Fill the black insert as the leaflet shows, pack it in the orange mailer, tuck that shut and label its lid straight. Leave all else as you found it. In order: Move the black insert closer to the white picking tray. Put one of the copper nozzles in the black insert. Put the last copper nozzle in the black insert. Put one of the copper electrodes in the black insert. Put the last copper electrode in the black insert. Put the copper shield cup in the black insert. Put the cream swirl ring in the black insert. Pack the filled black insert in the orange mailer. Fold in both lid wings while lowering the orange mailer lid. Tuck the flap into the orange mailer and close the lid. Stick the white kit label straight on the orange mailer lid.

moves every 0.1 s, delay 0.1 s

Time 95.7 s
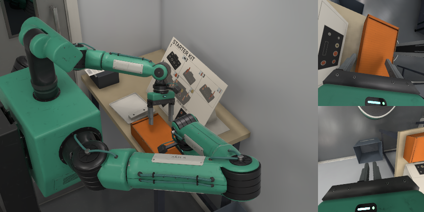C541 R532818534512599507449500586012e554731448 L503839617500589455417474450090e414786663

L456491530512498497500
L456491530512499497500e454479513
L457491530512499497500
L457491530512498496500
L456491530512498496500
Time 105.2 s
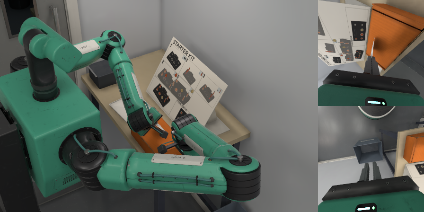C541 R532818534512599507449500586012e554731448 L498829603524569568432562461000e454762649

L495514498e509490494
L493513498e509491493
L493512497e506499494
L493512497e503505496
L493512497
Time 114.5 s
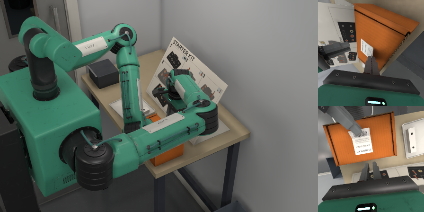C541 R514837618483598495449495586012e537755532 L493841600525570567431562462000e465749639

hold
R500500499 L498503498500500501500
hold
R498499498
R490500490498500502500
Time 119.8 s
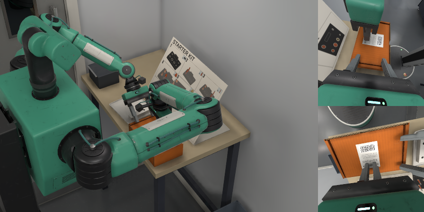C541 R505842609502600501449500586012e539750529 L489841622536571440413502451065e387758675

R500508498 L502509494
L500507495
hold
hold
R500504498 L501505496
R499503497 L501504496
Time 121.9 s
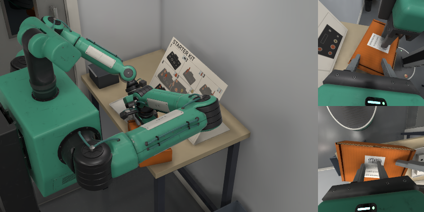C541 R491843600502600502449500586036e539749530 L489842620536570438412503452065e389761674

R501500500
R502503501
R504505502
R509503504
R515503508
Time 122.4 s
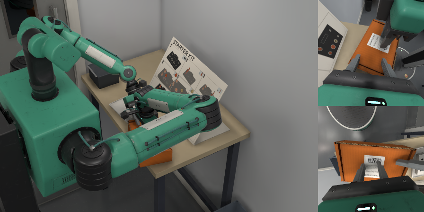C541 R492843601502600501449500586036e539749530 L490842620536570439412504452065e389761674

R518503510
R519503510501500500500 L499504497500500502500
R518502510
R518502510
R516502508
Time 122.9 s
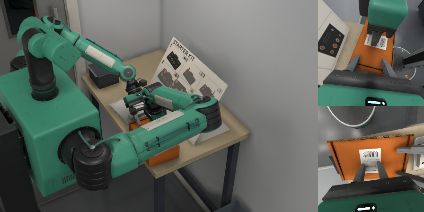C541 R500843606502600501449500586036e539750530 L490842621538570440413504451066e388761674

R514502507
R509502504
hold
hold
R501493499 L497494496
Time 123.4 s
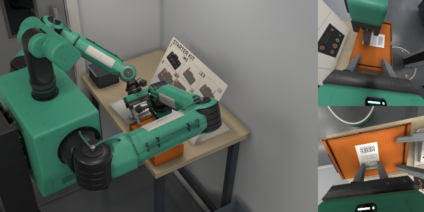C541 R505843609502600501449500586036e539751530 L490842621537570440413504451066e389761674

R501482497 L496483497
R500474490 L492473502e489485502
R499470481e509478486 L484469506e481484501
R499468472 L477466511e470484500
R501468466500500500524 L473466515500501500494e465485498
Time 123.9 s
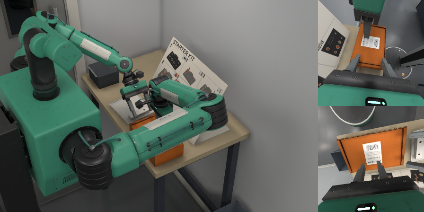C541 R506832603503600502449500586036e542743525 L485831623536571439413502451065e383755675

R502470465 L472467517
R502472468 L474469515
R501478474 L480476512
R500485482 L487484508
R500493491 L493492503499500500500
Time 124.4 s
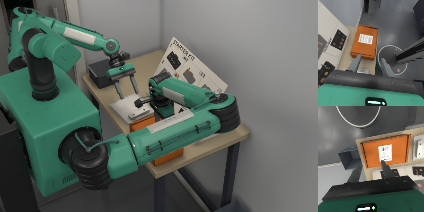C541 R506818587503600502449499586060e549732511 L472815632536571439413503451059e364749672

R500498496
hold
hold
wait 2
L500498498
L500498497
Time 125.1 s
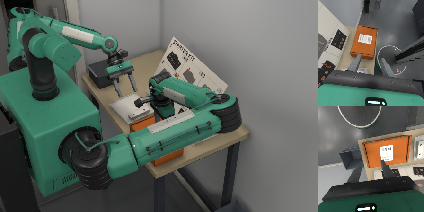C541 R506817586502600502449500586060e549731509 L471814633536570439413502451059e361748672

hold
hold
hold
hold
hold
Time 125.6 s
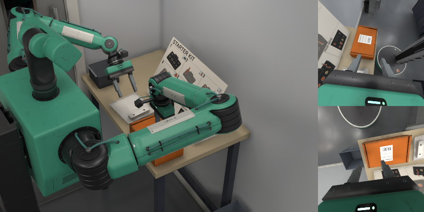C541 R506817586502600502449500586060e549731509 L471814632536570439413502451059e361748672

hold
hold
hold
hold
hold
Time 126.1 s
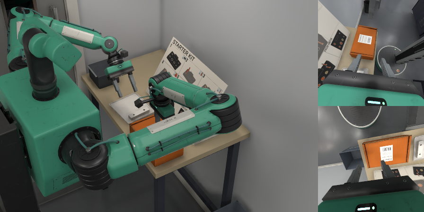C541 R506817586502600502449500586060e549731509 L471814632536570439413502451059e361748672

done
